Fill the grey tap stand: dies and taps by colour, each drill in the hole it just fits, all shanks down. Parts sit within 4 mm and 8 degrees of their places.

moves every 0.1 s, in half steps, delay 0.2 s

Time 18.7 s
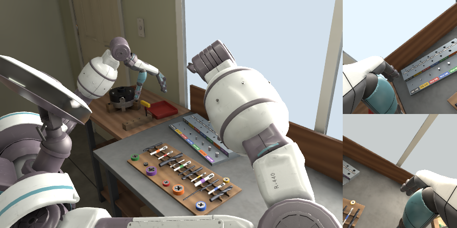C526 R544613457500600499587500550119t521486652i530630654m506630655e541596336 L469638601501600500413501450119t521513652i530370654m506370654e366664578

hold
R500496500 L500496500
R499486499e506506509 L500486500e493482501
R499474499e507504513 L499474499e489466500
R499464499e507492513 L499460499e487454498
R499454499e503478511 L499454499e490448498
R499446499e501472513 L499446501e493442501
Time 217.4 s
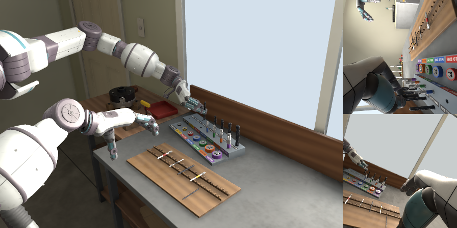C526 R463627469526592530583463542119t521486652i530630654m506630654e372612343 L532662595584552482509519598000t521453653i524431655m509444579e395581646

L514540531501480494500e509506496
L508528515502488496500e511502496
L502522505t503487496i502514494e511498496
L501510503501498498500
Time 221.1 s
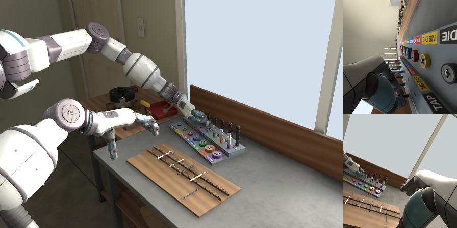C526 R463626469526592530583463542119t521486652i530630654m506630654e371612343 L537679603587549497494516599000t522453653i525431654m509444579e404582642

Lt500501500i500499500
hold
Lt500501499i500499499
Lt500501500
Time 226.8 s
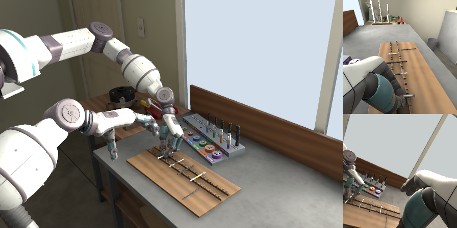C526 R463626469526592530583463542119t521486652i530630654m506630654e371612343 L485688547464587468427495568000t521452653i525430654m509446587e409581639

Lt502492498i501506498m500500496
L500498500t502496499i500503499m500500496
L500484500m500500496
L501464503500502496500m500499498
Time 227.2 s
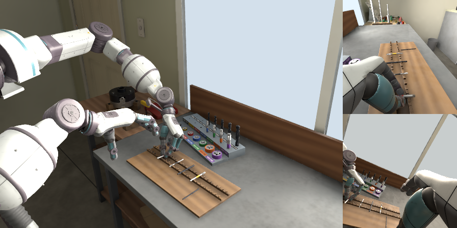C526 R463626469526592530583463542119t521486652i530630654m506630654e371612343 L485688547464587468427495568000t521452653i525430654m509446582e409581639

L508446511503506486500
L515436523506510474500e470462516
Re501496498 L528440538509516460500
L538450554511522447500t502494499i501505499
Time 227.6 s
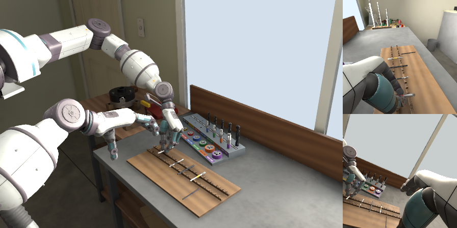C526 R463626469527592530583463542119t521486652i530630654m506630654e371612343 L487679549471591471430500571000t521452653i524429654m509445580e406575641

L548460566512526439500t501495499i500504499
L546476570515526438500e458482517
L548480569514524440500t501493498i501506498m500500499
L549484569513524442500t501495498i500504498
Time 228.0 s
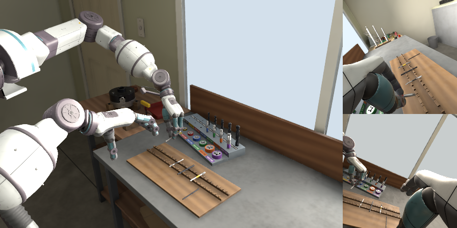C526 R463627469526592530583463542119t521486652i530630654m506630654e371611342 L497671561505598481447519582000t522452653i524429655m509445580e398568644

L543492566511524445500t502494498i501506498
L540494558512522448500i501505499
L540496558511520450500
L540498555511520452500
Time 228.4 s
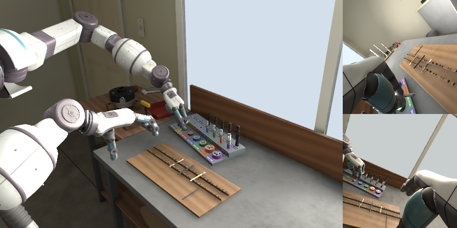C526 R463626469526592530583463542119t521486652i530630654m506630654e371611343 L507667575540591485470528591000t522452653i524429654m509445579e391570647

L540498558511520452500t501494498i501506498
L542502559513520451500e488540505
L543506562514520449500i500505498
L542512559511520450500m500500501
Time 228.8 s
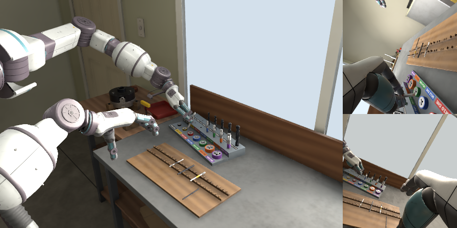C526 R463626469527592530583463542119t521486652i530630654m506630654e371611343 L517666586566574484492527596000t522452653i525430655m509445579e388577648

L537520552510518458500
L529524537509514469500i501506498
L519524525506508479500i501505499
L510520516504504487500e526498493
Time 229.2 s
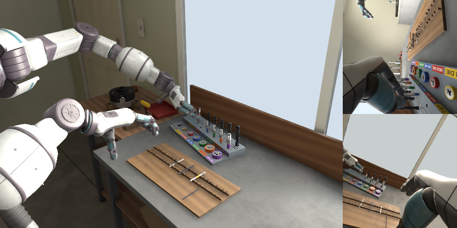C526 R463626469527592529583463542119t521486652i530630654m506630654e371611343 L525669597582553479512520597000t522452653i524429654m509445580e392582647

L504514509502502492500e519494494
L501512503502500496500e513496495
hold
hold
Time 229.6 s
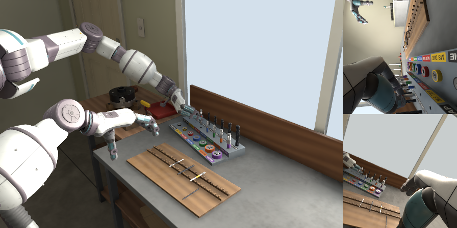C526 R463627469526592529583463542119t521486652i530630654m506630654e371611342 L526672599585547478515518597000t522452653i525429655m509445580e396582645

hold
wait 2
L500504500
L497506501501500498500
L497508501504500497500
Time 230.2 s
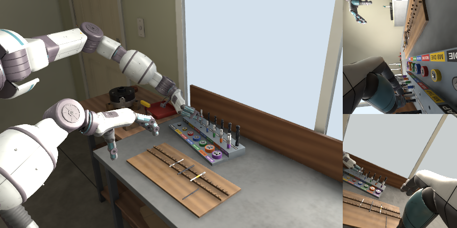C526 R463626469526592530583463542119t521486652i530630654m506630654e371611342 L527672599585547478515517597000t522452653i525429655m509445580e396582645

L497508501e506494501
L498508499503500499500
L498508499
L500502500501500498500
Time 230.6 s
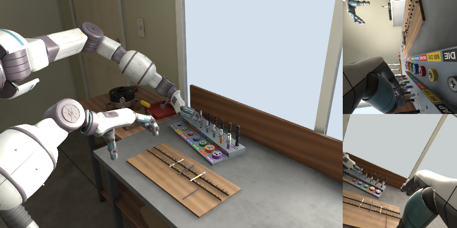C526 R463626469526592529583463542119t521486652i530630654m506630654e371611342 L526674599586547479515516598000t522452653i525429655m509445580e397581645

hold
hold
L500500500
hold
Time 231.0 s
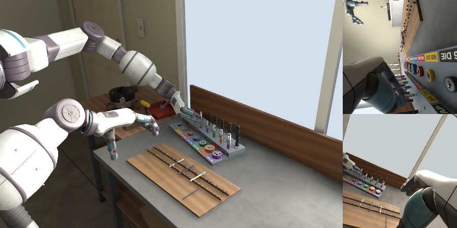C526 R463626469526592529583463542119t521486652i530630654m506630654e371611342 L526674599586546480515515598000t522452653i525429655m509445580e397581645

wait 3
L500502500
hold
L500504500t502495499
L500504500
L500504500
